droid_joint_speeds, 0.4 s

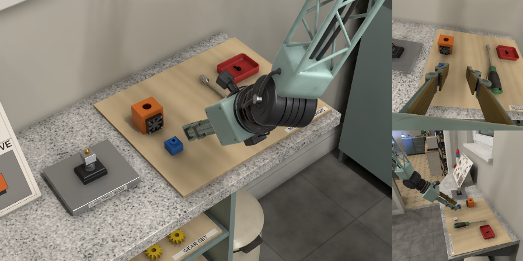R joints 44 43 118 -109 35 -29, 491 -704 87, -6 -70 -72, -100 5 3, 52. Torso joints 146. Base. Camera 1123 78 1053, -44 -56 -70, -78 62 -1

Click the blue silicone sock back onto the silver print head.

[-0.09, 0.06, -0.22, 0.39, -0.07, -0.29, 0.70, 0.000, 0.000, 0.000, 0.000]
